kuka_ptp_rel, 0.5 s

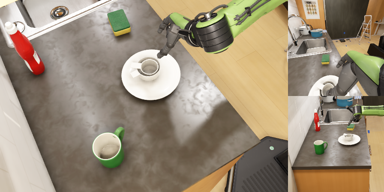R joints -5 47 109 -103 138, 405 -521 190, 46 -28 -85, -53 -85 -1, 49, tips 15 3 125, 15 91 126, 6 43 74, -10 40 66. Torso joints 936. Camera 674 -81 843, -19 -43 -88, -87 50 -5

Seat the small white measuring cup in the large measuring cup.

PTP_REL {A1 0.27, A2 -0.02, A3 1.29, A4 -2.76, A5 1.14}
GRIP(49.1)
